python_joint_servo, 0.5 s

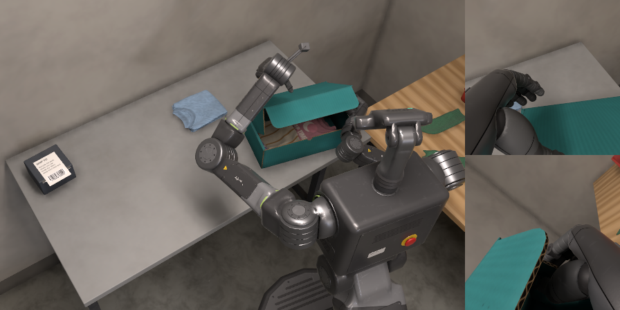R joints 21 28 -46 122 -56 -91 157, 495 -219 176, 100 5 -1, 5 -100 3, 0, tips 14 39 124, 21 52 125, 4 53 125, -13 52 121, -28 50 110. L joints 80 20 -49 99 51 -98 80, 535 19 297, 3 -44 -90, -98 -19 6, 83, tips 15 2 124, 21 -96 125, 4 -96 126, -13 -96 121, -28 -97 106. Torso joints 286. Base. Camera -538 682 1560, 54 -26 -80, -39 -92 3
right.servo_j([0.367, 0.483, -0.804, 2.124, -0.980, -1.590, 2.744])
right.gripper.move(0.000)
right.move_thumb(0.014, 0.039, 0.124)
right.move_index(0.021, 0.052, 0.125)
right.move_middle(0.004, 0.053, 0.125)
right.move_ring(-0.013, 0.052, 0.121)
right.move_little(-0.028, 0.050, 0.110)
left.servo_j([1.395, 0.344, -0.847, 1.732, 0.886, -1.716, 1.394])
left.gripper.move(0.083)
left.move_thumb(0.015, 0.002, 0.124)
left.move_index(0.021, -0.096, 0.125)
left.move_middle(0.004, -0.096, 0.126)
left.move_ring(-0.013, -0.096, 0.121)
left.move_little(-0.028, -0.097, 0.106)
torso.move(0.286)
base.move(0.000, 0.000, 0.000)

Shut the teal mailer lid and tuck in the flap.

right.servo_j([0.368, 0.484, -0.803, 2.123, -0.973, -1.590, 2.741])
right.move_thumb(0.015, 0.064, 0.113)
right.move_index(0.019, 0.034, 0.116)
right.move_middle(0.004, 0.049, 0.123)
right.move_ring(-0.012, 0.050, 0.120)
right.move_little(-0.028, 0.050, 0.109)
left.servo_j([1.634, 0.105, -1.141, 1.453, 1.090, -1.748, 1.297])
left.move_middle(0.004, -0.096, 0.125)
left.move_ring(-0.013, -0.097, 0.121)
